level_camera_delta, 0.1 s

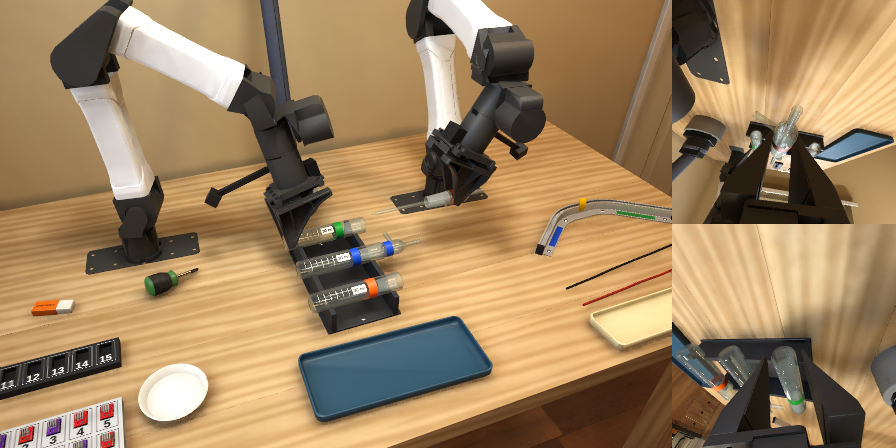R -91 564 734, 30 94 -17, -33 27 90, 44. L 206 513 786, -48 87 -15, 34 3 -94, 25. Camera 617, -1 59 81, 100 1 0

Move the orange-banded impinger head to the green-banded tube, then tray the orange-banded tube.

R500505498 L500500500500500500490
